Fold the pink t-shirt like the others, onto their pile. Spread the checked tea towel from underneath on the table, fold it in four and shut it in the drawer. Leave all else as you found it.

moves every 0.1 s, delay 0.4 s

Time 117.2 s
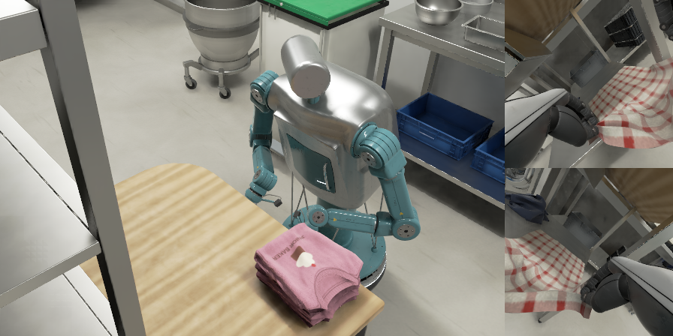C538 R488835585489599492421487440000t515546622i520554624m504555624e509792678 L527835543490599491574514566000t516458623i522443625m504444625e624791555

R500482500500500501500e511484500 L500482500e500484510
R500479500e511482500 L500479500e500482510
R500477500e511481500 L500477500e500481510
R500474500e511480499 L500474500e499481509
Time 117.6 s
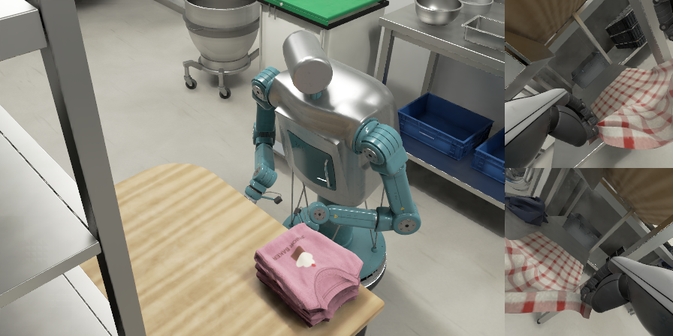C538 R488831585489599492421486440000t515546622i520554624m504555624e512790678 L527831543489599490574515566000t516458623i522443625m504444625e624789559

R500474500e509480500 L500474500e499481508
R500476500e508480500 L500476500e500481507
R500479500e507480500 L500479500e500481506
R500479500e506480500 L500479500e500481506
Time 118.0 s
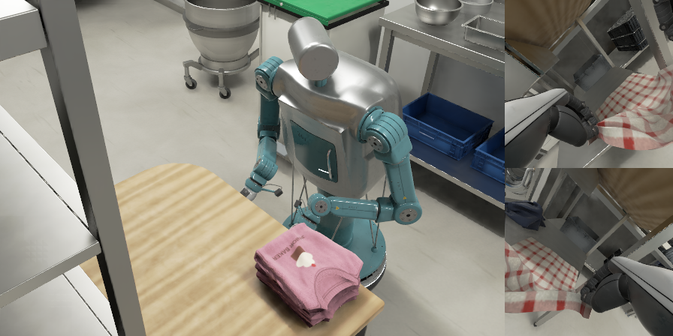C538 R488821585488599492421486440000t515546622i520554624m504555624e517782678 L527821543489599490574515566000t516458623i522443625m504444625e624781563

R500479500e506480500 L500479500e500480505
R500479500499500500500e506480500 L500479500e500480505
R500478500e506480500 L500478500e500480505
R500477500e506480499 L500477500e500480505
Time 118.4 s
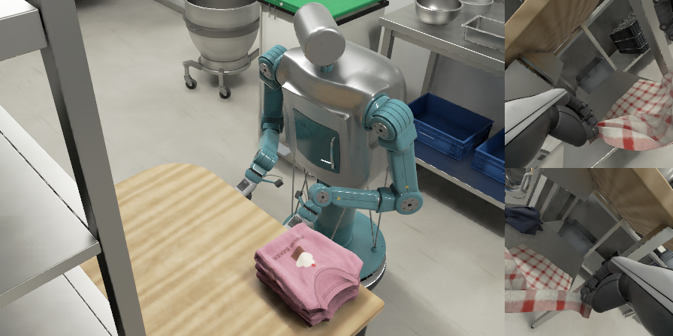C538 R488811585488599492421486440000t515546622i520554624m504555624e520774677 L527811543489599490574515566000t516458623i522443625m504444625e624773566

R500479500e505480499 L500479500e500480504
R500481500e504480499 L500481500e500480504
R500479500e504480499 L500479500e500480504
R500478500e505480499 L500478500e500480504
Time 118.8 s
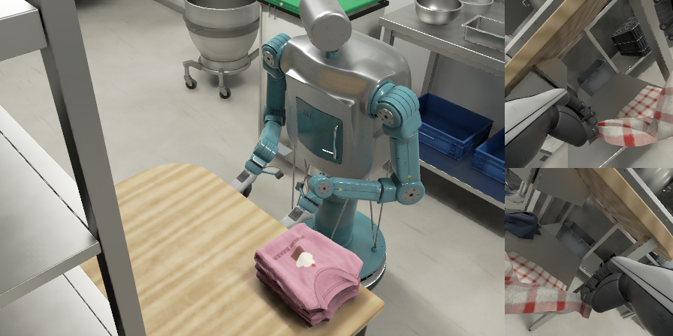C538 R488802585488599491421485440000t515546622i520554624m504555624e523765677 L527802543489599490574515566000t516458623i522443625m504444625e624764568

R500479500e505480499 L500479500e500480504
R500480500e504480499 L500480500e500480504
R500478500e504480499 L500479500e500480504
R501479500e504480499 L500478500e500480504
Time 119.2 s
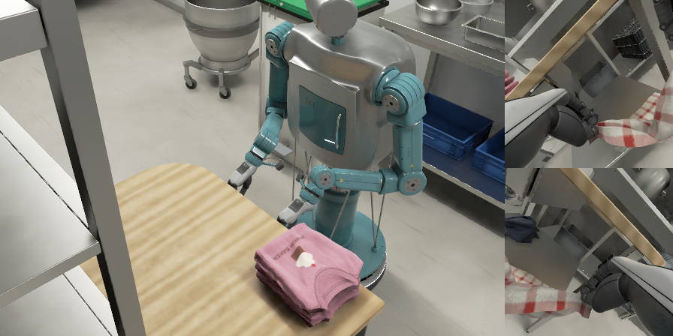C538 R488793585488599491421485440000t515546622i520554624m504555624e525756677 L527793543489599490574515566000t516458623i522443625m504444625e623756570

R501480500e504480499 L500479500e500480504
R500480500e504480499 L500480500e500480504
R499480500e504480499 L500480500e500480503
R500480500e504480499 L500480500e500480503
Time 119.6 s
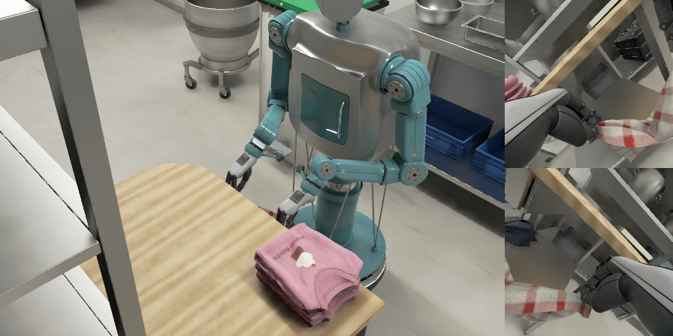C538 R488783585488599491421485440000t515546622i520554624m504555624e527748676 L527784543489599490574515566000t516458623i522443625m504444625e623747572

R500480500e504480499 L500481501e500480504
R500479500e504480498 L500479501e500480504
R500479500e504480499 L500479500e499480503
R500481500e504480499 L500481500e500480503
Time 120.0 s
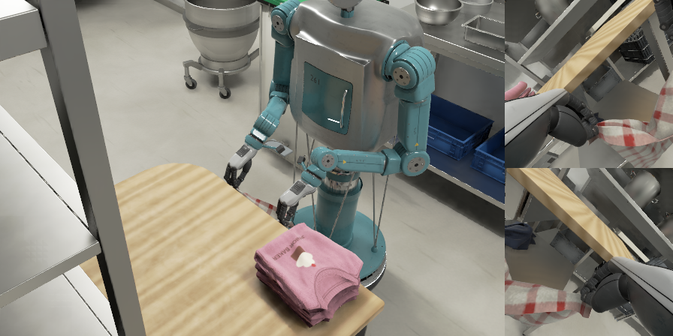C538 R488775585488599491421485440000t515546622i520554624m504555624e528739676 L527775542489599490574515566000t516458623i522443625m504444625e623739573

R500480500501500500500e503480499 L500480500e500480503
R500480501e503480499 L500480500e499480503
R500480500e504480499 L500480500e499480504
R501481500e504480499 L500481500e499480504
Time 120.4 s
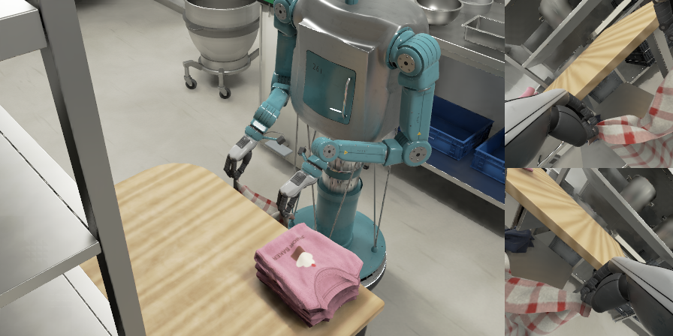C538 R488766585488599491421485440000t515546622i520554624m504555624e530731675 L527767543489599490574515566000t516458623i522443625m504444625e623730575

R500480500e504480499 L500480500e499480503
R500479500e504480499 L500479500e499480503
R500480500e504479499 L500480500e499480503
R500480500e504479499 L501480500e499479504
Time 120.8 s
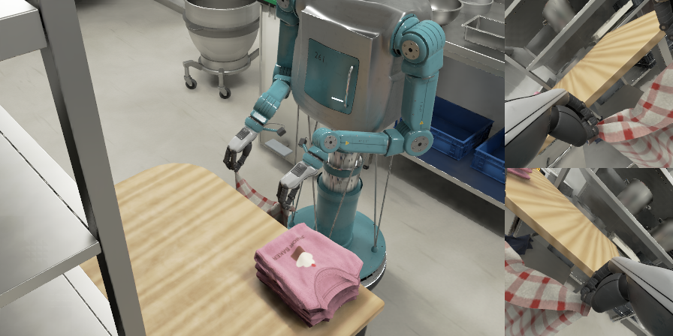C538 R488758585488599492421486440000t515546622i520554624m504555624e532722675 L527758543489599490574515566000t516458623i522443625m504444625e622722576

R500480500e505479499 L500480500e499479504
R500479500500500499500e505479498 L500479500e498479504
R500479500e505479498 L500479500e498479504
R500481500e505479499 L500481500e499479505
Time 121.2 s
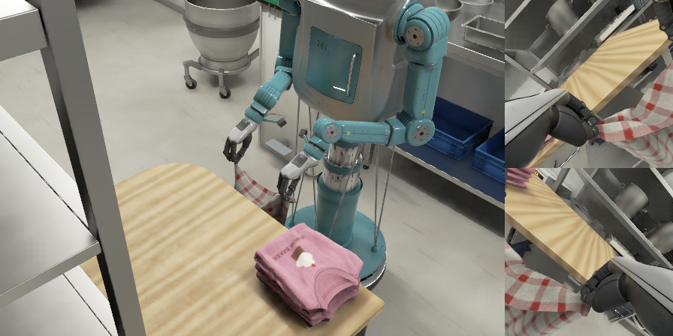C538 R488749585488599492421486440000t515546622i520554624m504555624e533713674 L527750543489599490574515566000t516458623i522443625m504444625e622713578

R501484500e506479499 L500484500e499479505
R500487500e506480499 L501487500e499481505
R500490500e505486498 L500490500e498486505
R500493500e505492498 L500493500e498493504
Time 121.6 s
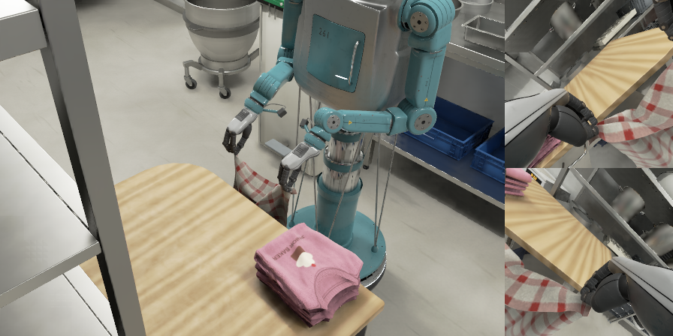C538 R488741585489599492421486440000t515546622i520554624m504555624e535704673 L527741543489599490574515566000t516458623i522443625m504444625e622704579

R500496500e505497498 Le498497503
Re503499499
R500499500
hold
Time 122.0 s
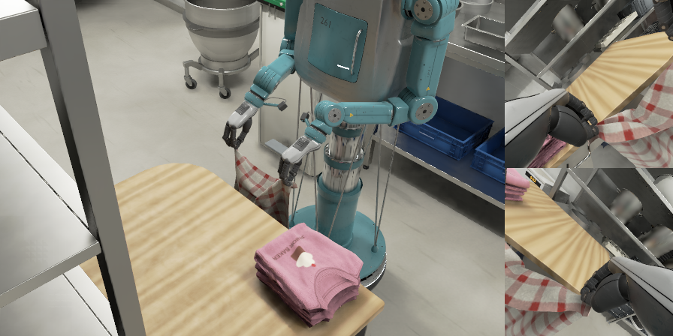C538 R488736585489599492421486440000t515546622i520554624m504555624e538696673 L527736543489599490574515566000t516458623i522443625m504444625e621696582

hold
hold
hold
L500499500501500500500
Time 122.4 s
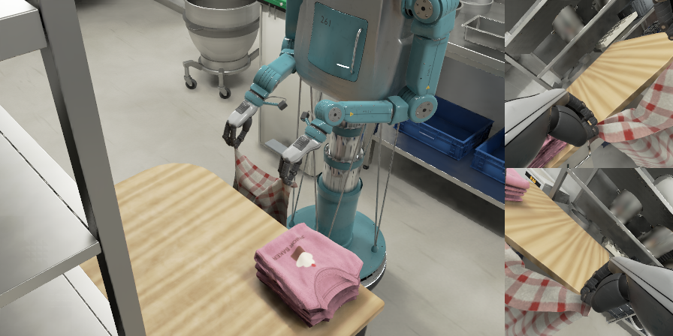C538 R488735585489599492421486440000t515546622i520554624m504555624e539696672 L527735543489599490574515566000t516458623i522443625m504444625e621696582

hold
hold
L500500500
hold
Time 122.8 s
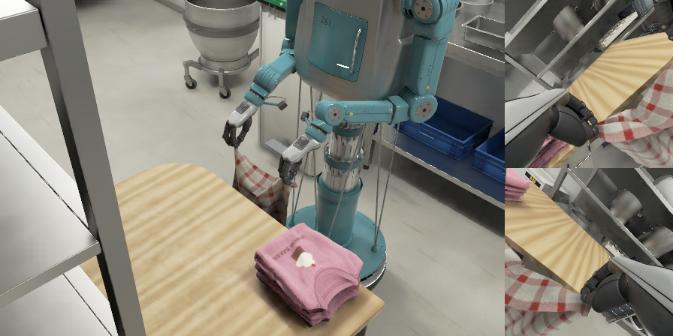C538 R488735585489599492421486440000t515546622i520554624m504555624e539696672 L527735543489599490574515566000t516458623i522443625m504444625e621696582

hold
hold
hold
hold
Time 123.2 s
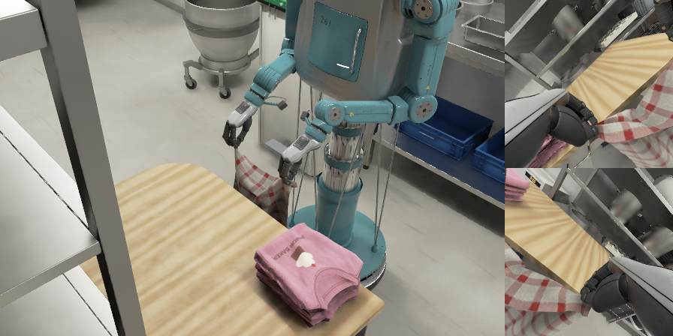C538 R488735585489599492421486440000t515546622i520554624m504555624e539696672 L527735543489599491574514566000t516458623i522443625m504444625e621696582

hold
hold
hold
hold
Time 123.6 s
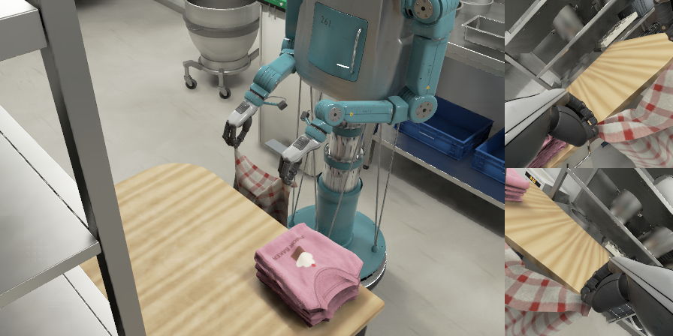C538 R488735585489599492421486440000t515546622i520554624m504555624e539696672 L527735543489599491574514566000t516458623i522443625m504444625e621696582

hold
hold
hold
hold
hold
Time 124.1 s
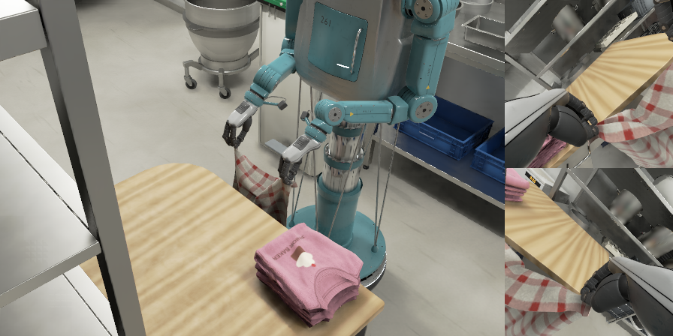C538 R488735585489599492421486440000t515546622i520554624m504555624e539696672 L527735543489599491574514566000t516458623i522443625m504444625e621696582

hold
hold
hold
hold
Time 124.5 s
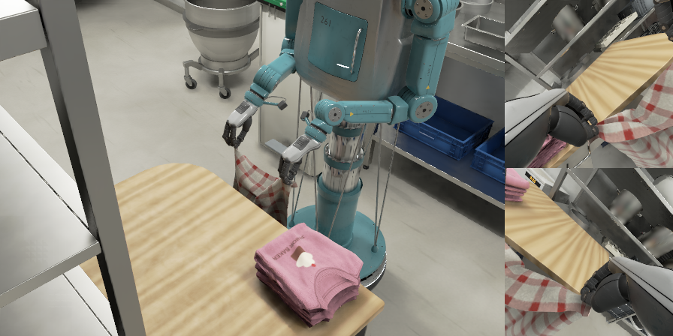C538 R488735585489599492421486440000t515546622i520554624m504555624e539696672 L527735543489599491574514566000t516458623i522443625m504444625e621696582

hold
R500497500e492498503 L500497500e501498493
R500491500e479491508 L500491500e505491479
R500483500e470482510 L500483500e507481469
R500476500e467475510 L500476500e505476473
R500473500e473474507 L500474500500500500500e502476486
R500475500e486476503 L500476500e500478496
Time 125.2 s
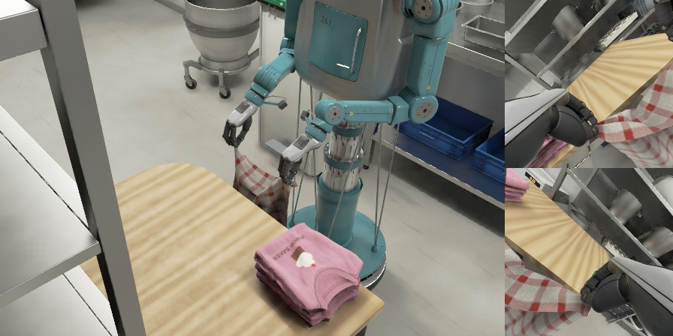C538 R488734585489599492421486440000t515546622i520554624m504555624e538695673 L527734543489599491574514566000t516458623i522443625m504444625e621695581

R500478500e496478501 L500478500e500479499
R500481500e499479501 L500480500e500479500
R500481500e500479500 L500481500e500479500
R500482500e501479500 L500481500e500479501
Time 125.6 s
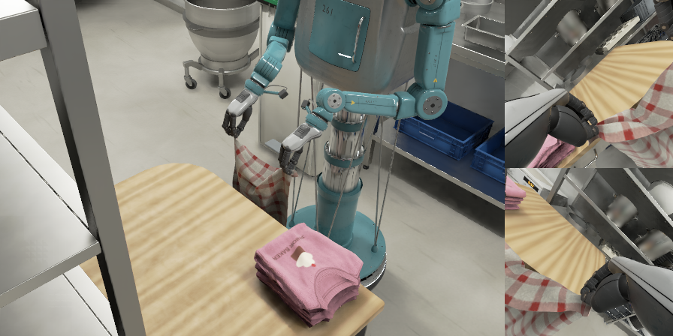C538 R488724585489599491421486440000t515546622i520554624m504555624e525686676 L527724543489599490574515566000t516458623i522443625m504444625e623686571

R500486500e501479500 L500485500e500479501
R500493500e501487501 Le500487501
hold
hold
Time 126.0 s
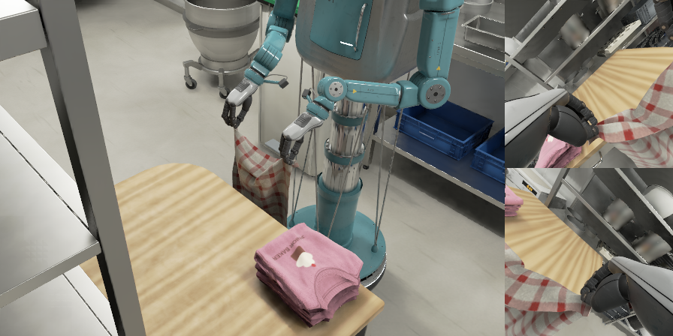C538 R488715585489599492421486440000t515546622i520554624m504555624e524677677 L527715543489599490574515566000t516458623i522443625m504444625e623677571

R500499500
hold
hold
hold
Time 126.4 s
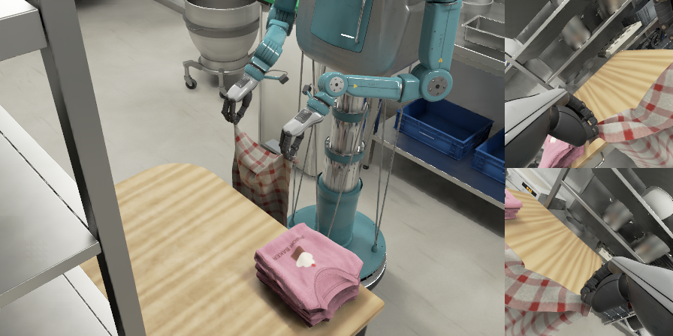C538 R488713585489599492421486440000t515546622i520554624m504555624e525671677 L527713543489599490574515566000t516458623i522443625m504444625e623672572

R499494501500499500500 L501494499
R498488502500499501500 L502488498
R497485503499499502500 L503484498499500501500
R497484503 L502483497
R497482504499499501500 L502482497499500501500
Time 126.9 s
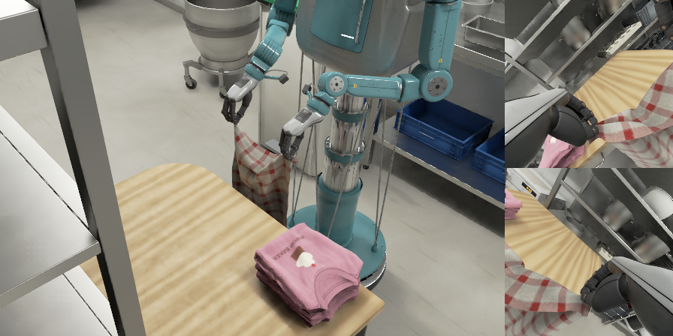C538 R488713585489599492421486440000t515546622i520554624m504555624e525672677 L527713543489599490574515566000t516458623i522443625m504444625e623672572

R497480503499499502500 L502480497499500501500
R497480503499499502500 L503479496498499501500
R497479502498499502500 L502478496498499501500
R497478502498498502500 L502478496498500502500
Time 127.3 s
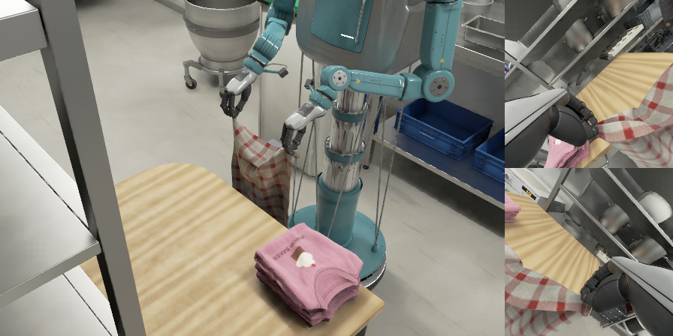C538 R487707586488599491422485439000t515546622i520554624m504555624e523671678 L528707542488599489574516566000t516458623i522443625m504444625e624672571

R496477502 L501477496
R497476502499499502500 L501475497499500502500
R498475502498499502500 L500474497498500502500
R497474501498499503500e491497500 L501475497497500502500e496499493
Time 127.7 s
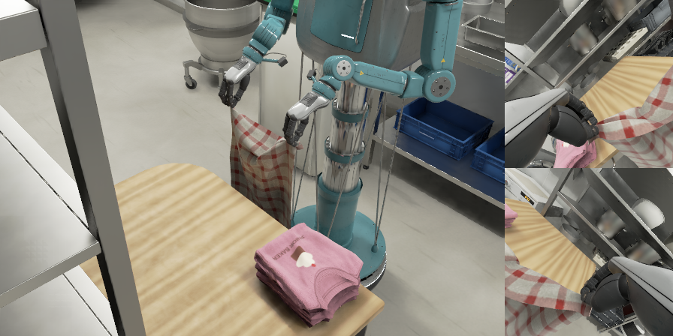C538 R486698587485598488424481438000t515546622i520554624m504555624e522671680 L529698540486598487573519566000t516458623i522443625m504444625e625671570

R497474501497499503500 L500474497497500503500e497498493
R497474500497499504500 L499473497497500504500e496499494
R497473500497499504500 L499473497497500504500e494499495
R497473499497499504500 L499474497497500503500e493499495
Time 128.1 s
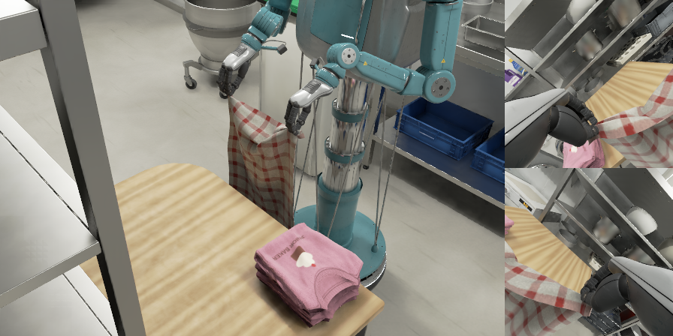C538 R485688588483597485426477437000t515546622i520554624m504555624e519670680 L529688539483597485572523565000t516458623i522443625m504444625e624671568

R497473499497499503500 L499473497497500503500e492498494
R497474498497499503500 L498474497497500504500e491498494
R496474498497499504500 L498474497497500504500e490499494
R496475498497499504500 L498474497496500503500e489498494
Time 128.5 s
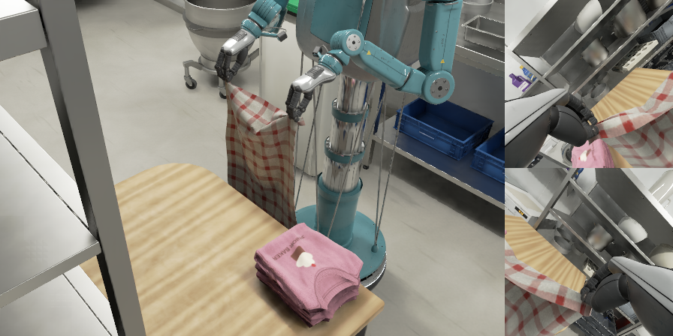C538 R483676588478596481428471437000t515546622i520554624m504555624e516669679 L529676537478596480571529564000t516458623i522443625m504444625e622670565

R496475498497499504500 L497475497496500503500e489497494
R497476497496500504500 L496477497497500504500e490497494
R496477496496500504500 L496477496497500504500
R495478496497500504500 L496478496496500504500
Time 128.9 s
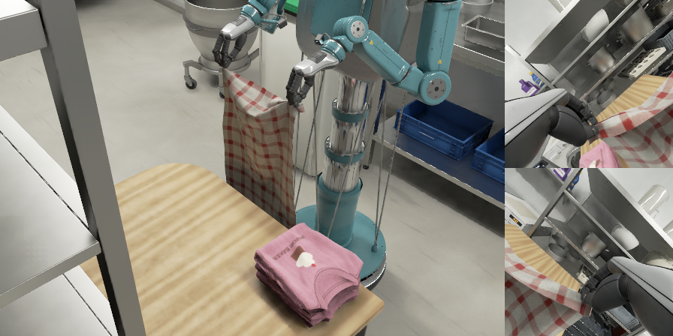C538 R481665587473593476431464437000t515547622i520554624m504555624e513668676 L528665536473593476569536563000t516458623i522443625m504444625e618670563

R495478496497500504500 L495479495496500504500
R495480496496500503500 L495480495497500504500
R495481496497500503500 L495481495497500504500
R495483496497500503500 L496482496497500503500
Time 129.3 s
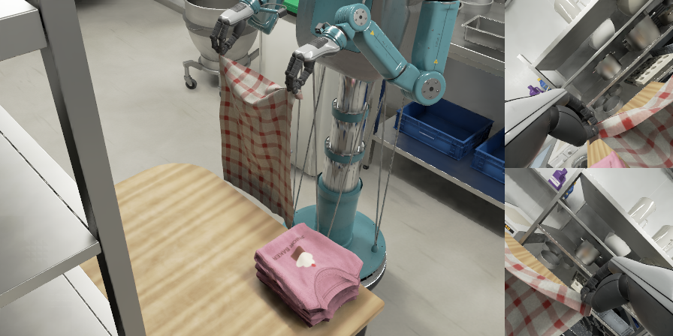C538 R480655586468590471433457439000t515547622i520554624m504555624e510667672 L527654534469591471567542561000t516458623i522443625m504444625e614669560

R496484496497500503500 L496483496497500503500
R496485496497500503500 L496486496498500503500
R496487496498500503500 L496488496498500502500m500508496
L497493498
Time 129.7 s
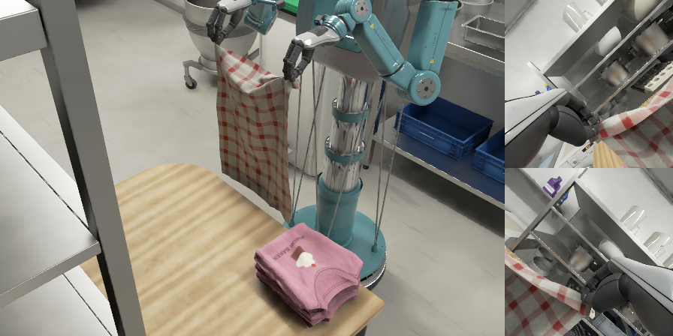C538 R477646584464587467436451441000t515547622i520554624m504555624e507665668 L524646532463587467565549558000t516458623i522443625m504444625e609667558

R499498499 L499497499
hold
hold
hold
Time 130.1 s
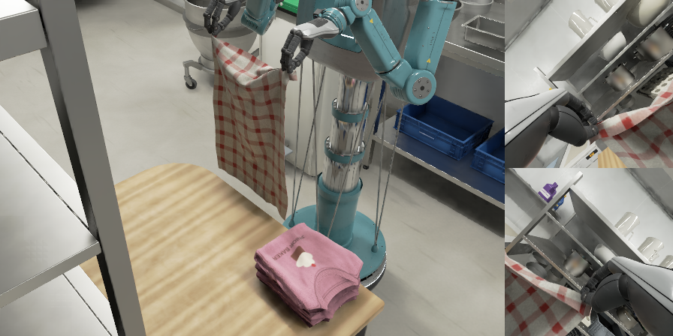C538 R475639582460584464438446443000t515547622i520554624m504555624e505664665 L522639530460584464563554557000t516458623i522443625m504444625e606666556

hold
hold
hold
hold
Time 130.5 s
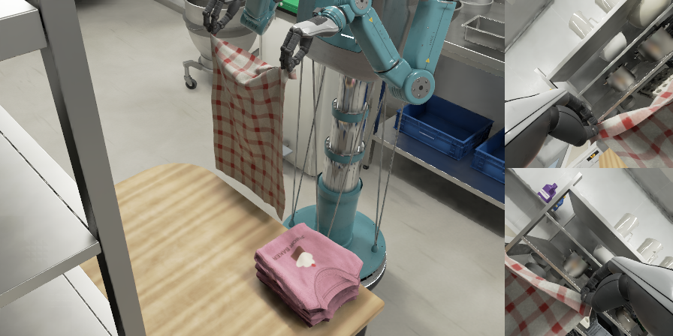C538 R475639582460584464438446443000t515547622i520554624m504555624e504664664 L522639530460584464563554556000t516458623i522443625m504444624e605665555

hold
hold
hold
hold
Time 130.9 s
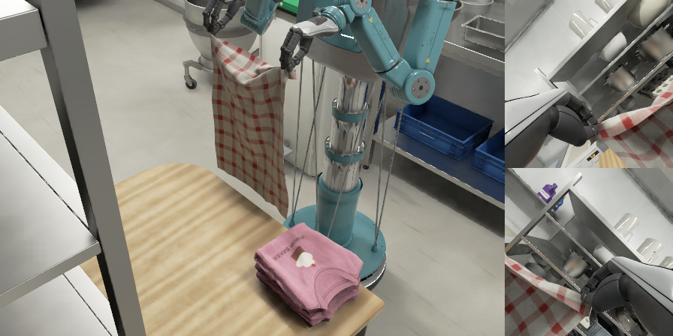C538 R475639582460584464438446443000t515547622i520554624m504555624e504664664 L522639530460584464563554556000t516458623i522443625m504444624e605665555

hold
hold
hold
hold
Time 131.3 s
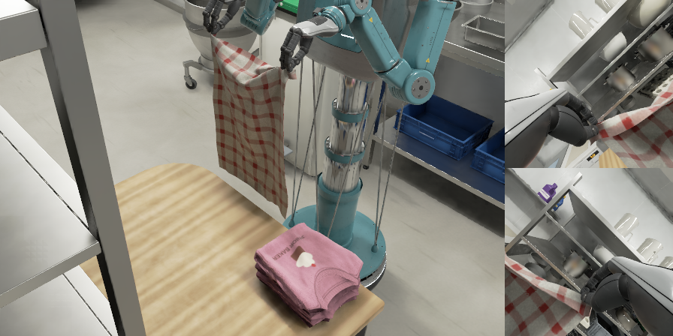C538 R475639582460584464438446443000t515547622i520554624m504555624e504664664 L522639530460584464563554556000t516458623i522443625m504444624e605665555

hold
hold
hold
hold
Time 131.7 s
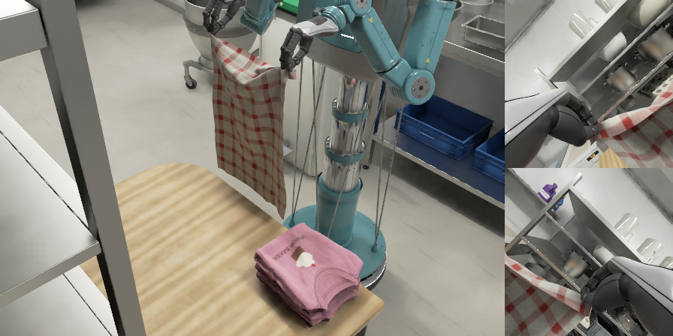C538 R475639582460584464438446443000t515547622i520554624m504555624e504664664 L522639530460584464563554556000t516458623i522443625m504444624e605665555

hold
hold
hold
hold
